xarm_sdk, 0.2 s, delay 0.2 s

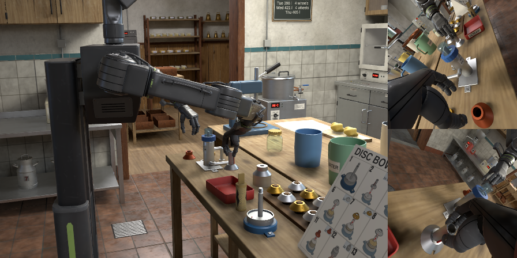R 452 131 100, 1 -1 -100, -58 82 -1, 13, tips 13 26 104, 20 53 105, 4 50 105, -8 33 49, -18 33 45. L 321 423 121, 0 0 -100, -71 71 0, 44, tips 13 -11 105, 20 -68 106, 5 -68 105, -9 -34 56, -18 -33 50. Base. Camera 157 -1349 546, 10 97 -23, 99 -11 -2
right.set_servo_cartesian([452.2, 131.2, 100.0, -179.1, 0.2, -144.9])
right.set_gripper_position(133)
right.move_thumb(13.1, 26.3, 104.0)
right.move_index(20.3, 53.2, 105.2)
right.move_middle(4.5, 49.8, 105.0)
right.move_ring(-8.0, 33.4, 49.4)
right.move_little(-17.7, 32.9, 44.5)
left.set_servo_cartesian([320.5, 423.1, 121.3, -179.8, 0.0, -134.9])
left.set_gripper_position(466)
left.move_thumb(12.7, -11.1, 104.5)
left.move_index(19.6, -67.7, 105.5)
left.move_middle(5.2, -68.0, 105.2)
left.move_ring(-8.5, -34.1, 56.0)
left.move_little(-18.2, -32.7, 50.5)
base.move(0.0, 0.0, 0.0)

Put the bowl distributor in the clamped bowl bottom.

right.set_servo_cartesian([451.6, 43.3, 138.4, -179.7, 0.0, -176.9])
right.set_gripper_position(0)
right.move_thumb(14.2, 44.7, 97.0)
right.move_index(18.0, 42.4, 101.2)
right.move_middle(4.4, 41.5, 100.6)
right.move_ring(-9.0, 35.1, 47.5)
right.move_little(-17.6, 33.9, 43.6)
left.set_servo_cartesian([320.4, 422.6, 121.7, -179.8, 0.1, -134.9])
left.set_gripper_position(470)
left.move_thumb(12.8, -10.8, 104.5)
left.move_index(19.6, -67.9, 105.5)
left.move_middle(5.2, -68.4, 105.3)
left.move_ring(-8.6, -34.3, 55.9)
left.move_little(-17.9, -32.7, 50.8)
base.move(0.0, -0.3, 0.0)
